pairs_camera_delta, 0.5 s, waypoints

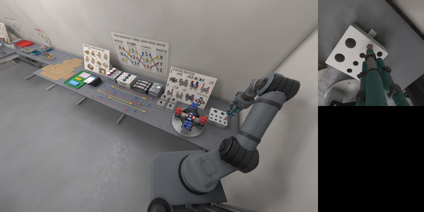R 564 65 841, 0 60 80, 83 44 -34, 20. Base. Camera 1632, 0 -61 -79

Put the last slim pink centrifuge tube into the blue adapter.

position x=-1 y=-29 z=-37 rotation rx=-1.2 ry=-0.7 rz=+0.7 grip=-6 | base forward=-1 left=+0 turn_left=+0.0
